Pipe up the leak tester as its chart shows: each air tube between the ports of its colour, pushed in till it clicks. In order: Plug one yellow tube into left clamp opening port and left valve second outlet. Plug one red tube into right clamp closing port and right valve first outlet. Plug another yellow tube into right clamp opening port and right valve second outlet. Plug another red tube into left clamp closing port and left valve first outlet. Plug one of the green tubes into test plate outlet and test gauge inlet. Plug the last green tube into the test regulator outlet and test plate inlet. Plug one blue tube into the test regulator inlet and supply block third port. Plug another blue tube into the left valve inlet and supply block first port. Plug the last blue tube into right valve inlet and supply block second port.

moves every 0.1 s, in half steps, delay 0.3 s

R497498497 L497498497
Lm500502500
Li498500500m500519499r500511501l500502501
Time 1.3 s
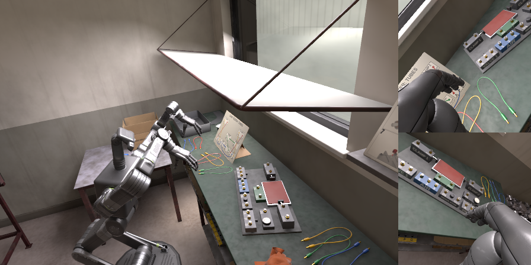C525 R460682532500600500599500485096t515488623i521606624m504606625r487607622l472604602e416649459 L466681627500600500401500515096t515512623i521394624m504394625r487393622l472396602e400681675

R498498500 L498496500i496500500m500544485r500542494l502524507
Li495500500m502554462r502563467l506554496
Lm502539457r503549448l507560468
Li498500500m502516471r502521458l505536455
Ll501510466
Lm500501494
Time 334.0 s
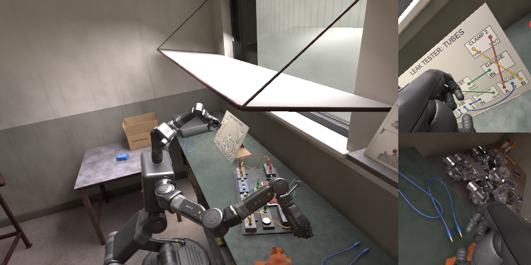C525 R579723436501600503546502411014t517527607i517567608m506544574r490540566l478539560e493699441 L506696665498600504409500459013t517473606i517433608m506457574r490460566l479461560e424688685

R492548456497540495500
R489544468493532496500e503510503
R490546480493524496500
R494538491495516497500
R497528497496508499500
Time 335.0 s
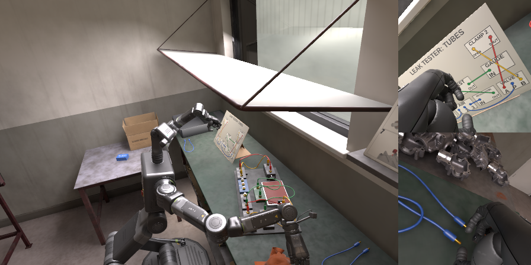C525 R579747423510599500501500400014t517527607i517567608m506544574r490540566l478539560e494706443 L506696665498600505409500459013t517473606i517433608m506457574r490460566l479461560e424688685

R501500498
R509502494
R516508490
R519516487
R518522489499498498500
R512526491
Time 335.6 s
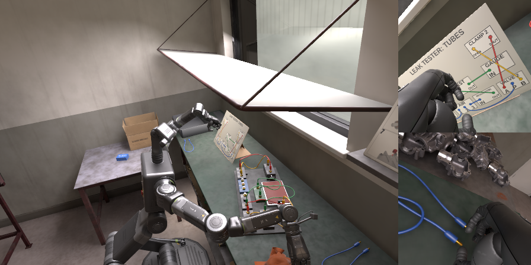C525 R581748422510599500501500400014t517527607i517567608m506544574r490540566l478539560e496707445 L506696665498600505409500459013t517473606i517433608m506457574r490460566l479461560e424688685

R507526494
R503524495500500500500
R502518499
R500514500
R498516501t500505500i500496501
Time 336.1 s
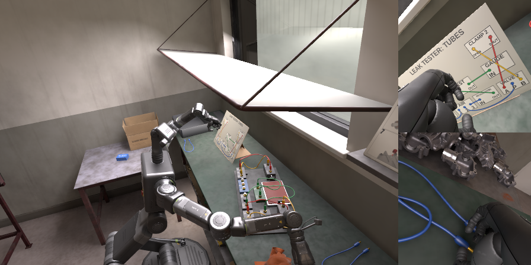C525 R584755420511599500502500400014t517527607i517567608m506544574r490540566l478539560e498709448 L506696665498600505409500459013t517473606i517433608m506457574r490460566l479461560e424688685

R500516500
R499518498i500496501
Ri500496501
R497516495t500501500i500497501
R497512495t500502500i500496501
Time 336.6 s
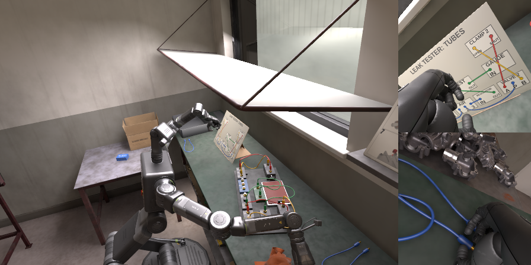C525 R584756420511599499503498400007t517531607i518562607m506543574r490540566l478539560e499710449 L505697666498600504409500459013t517473606i517433608m506457574r490460566l479461560e424688685

Rt501503501i501495501
Rt501501500i500500501
R498508499t501507496i501494496m500500499r500500499l501501498
Rt502515492i503487491m500500497r500500497
R498502501t503520489i504482488l501500497
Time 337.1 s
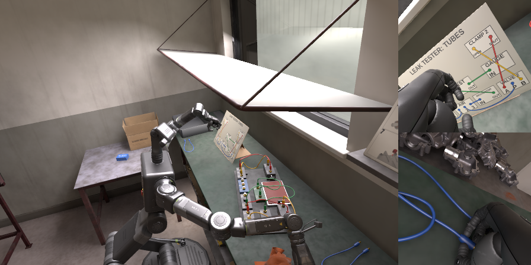C525 R584758420511599500503500400003t518533606i519558608m506544574r490540566l478539560e499710449 L506696665498600504409500459013t517473606i517433608m506457574r490460566l479461560e424688684

R496492501t502518490m500500497r500500497l501500497
R496480501t503519490i504482490m500500497r500500497
R498470501m500500497r500500497l500500498
R498464501i504482489m500500497r500500497l500500498
R498462501
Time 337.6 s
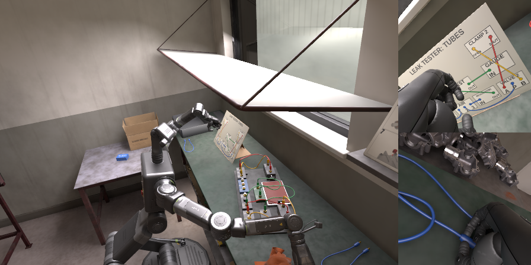C525 R584758420510599500502500400000t518535604i519557606m506544570r490540562l479539556e499710449 L506696665498600504409500459013t517473606i517433608m506457574r490460566l479461560e424688684

R498466501t502519489i504482488m500500497r500501497l500501498
hold
Rm500500497l500501498
R496498501
Rt504519489i504482487m500501498r499501499l500501499
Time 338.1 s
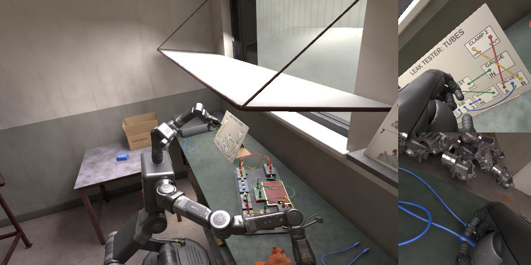C525 R584750420511599500502500400000t517536605i519557607m506544565r490540558l479540553e499707449 L506696665498600505409500459013t517473606i517433608m506457574r490460566l479461560e424688685

hold
hold
Rr500502499
hold
R499494502
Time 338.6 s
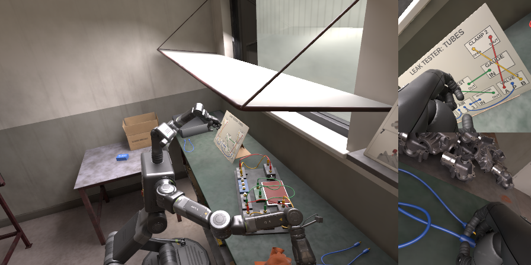C525 R584750420510599500502500400000t516536605i519557607m506545563r490543556l478541551e499707448 L506696665498600505409500459013t517473606i517433608m506457574r490460566l479461560e424688685

R497486505500498500500
R496472507501496498500
R494458510501494498500
R493446514501494498500
R493432519502492499500e494472491
R492420523501490498500
R490412525501488498500
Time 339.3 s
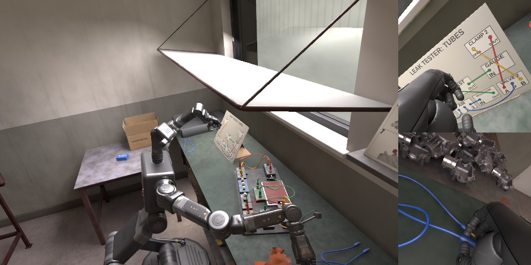C525 R584743422511599501506500400000t517536605i519557607m506545563r490543556l478541551e497705446 L506696665498600505409500459013t517473606i517433608m506457574r490460566l479461560e424688685

R491406527501488498500
R491406527503488497500
R491406527503488497500
R490406525501488498500
R491406527501488498500
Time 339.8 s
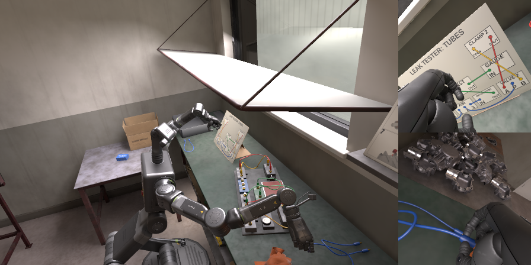C525 R582724427513599503514502401000t517536605i519557607m506545563r490543556l478541551e496699445 L506696665498600505409500459013t517473606i517433608m506457574r490460566l479461560e424688685

R491406527501488498500e504458514
R491406527503488497500e507452517
R491406527503488497500
R490410525501488498500
R492416525501488498500
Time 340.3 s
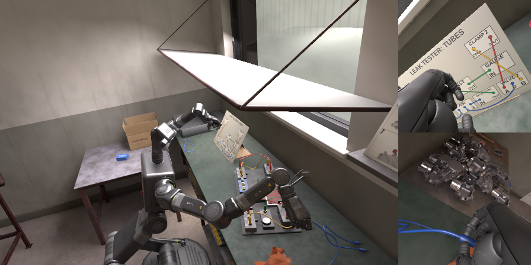C525 R580699434515599507526503403000t516536605i519557607m506545563r490543556l478541551e497688447 L506696665498600505409500459013t517473606i517433608m506457574r490460566l479461560e424688684

R493426521501490498500
R492440517501492498500
R493448514499494498500
R494464510499496498500
R496474507
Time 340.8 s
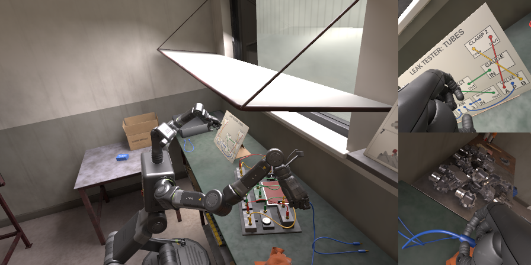C525 R579680440516598510535504406000t517536605i519557607m506545563r490543556l478541551e499678453 L506696665498600505409500459013t517473606i517433608m506457574r490460566l479461560e424688685

R497486503502498499500
hold
hold
hold
hold
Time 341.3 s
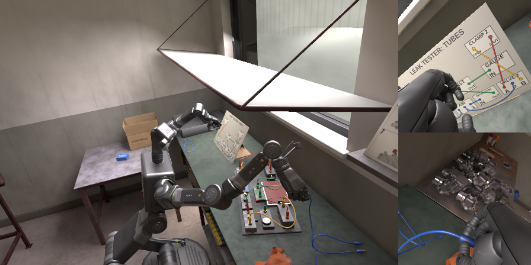C525 R579675442516598511537505407000t516536605i519557607m506545563r490543556l478541551e499675455 L506696665498600504409500459013t517473606i517433608m506457574r490460566l479461560e424688685

hold
hold
R500484500495498495500
R502468501490494492500
R505450503484488486500
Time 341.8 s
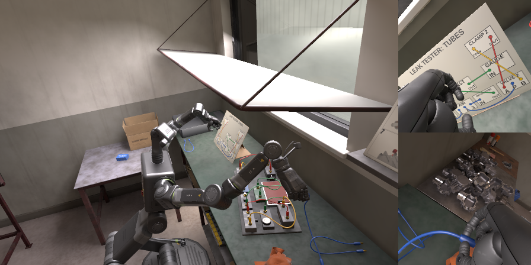C525 R579675442516598511537505407000t516536605i519557607m506545563r490543556l478541551e499675455 L506696665498600504409500459013t517473606i517433608m506457574r490460566l479461560e424688685

R506440507479484483500
R506430509470482479500e487488489
R508422512463480477500t505519489
R506416515458478474500
R504420515454480475500 L498500501
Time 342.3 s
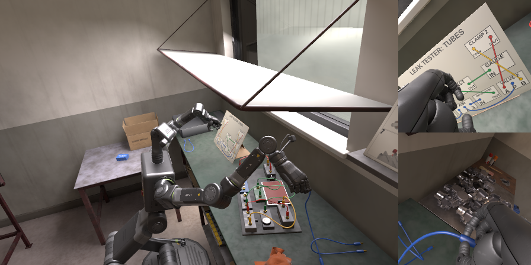C525 R581664442526596498546486412000t516536605i519557607m506545563r490543556l478541551e497672455 L506696665498600504409500459013t517473606i517433608m506457574r490460566l479461560e424688685

R503422518452480476500
R502426522450482476500
R499430525449484481500
R497434526448486483500
R495436528446486484500e488496487
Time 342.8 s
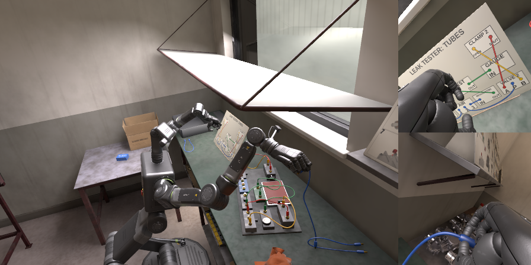C525 R583644445548582469552445435000t517536605i519556607m506545563r490543556l478541551e495672451 L506696665498600504409500459013t517473606i517433608m506457574r490460566l479461560e424688684

R494440533444488486500
R491442536445490488500
R488444540445492490500
R485448545444494492500
R482454550442494493500
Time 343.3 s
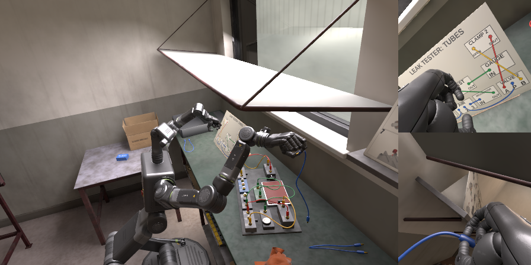C525 R583627452561554442549417474000t518536605i519556607m506545563r490543556l478541551e492671449 L506696665498600504409500459013t517473606i517433608m506457574r490460566l479461560e424688685

R479460553441496497500e489496490
R475464554444496499500e489494490
R469468560442496501500e489494490
R466476565443496503500e489494490 L499498498
R463482570443496505500e487492491 L505502486
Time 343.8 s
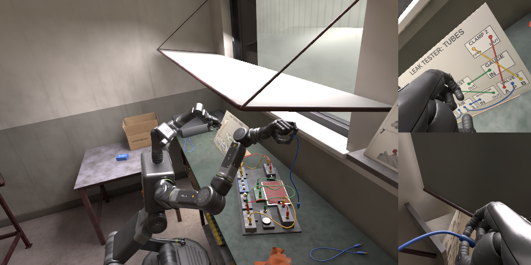C525 R579615464566518427546413520000t518536605i519556607m506545563r490543556l478541551e490671447 L506696665498600504409500459013t517473606i517433608m506457574r490460566l479461560e424688684

R460486573444494509500e482490488 L513504470500502500500
R456496574445492513500 L522508451505510503500
R451500578446488515500 L532510433511520503500
R448502582448484514500 L536514420518534504500
R445502587448482516500 L540516410522542504500
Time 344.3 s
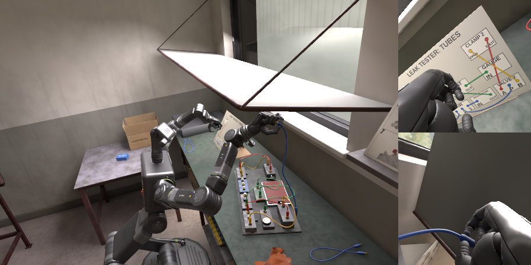C525 R570610482569486429548436560000t518536605i519556607m506545563r490543556l478541551e487669444 L508697660497600505408500461013t517473606i517433608m506457574r490460566l479461560e428688683

R440504593451478517500e478474496 L540514410524548504500
R436502600453472519500e475466499 L539514413526552503500
R435502605459466517500 L534514420525554501500
R435502611465462516500e500476515 L531514423523556500500e542496478
R436500615472462512500e511480524 L525512425522556496500e532498479
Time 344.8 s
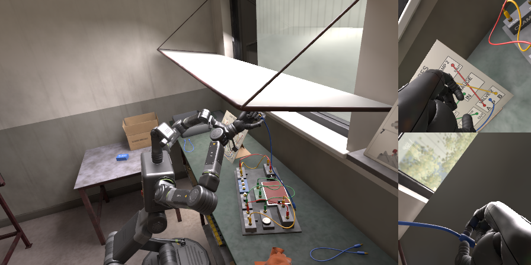C525 R558611505583470452541475588000t518536605i519556607m506545563r490543556l478541551e482664442 L519701640499597525400500496013t517473606i517433608m506457574r490460566l479461560e443686677

R442502615479464508500e513474532 L517512425521556494500e526500483
R450500621486472504500e515462550 L506514422520556490500
R456496622494484502500e520452567 L495512421518554489500
R462490614498492501500e521450577 L486512419517552487500
R464482603e515450579 L480510416518554483500
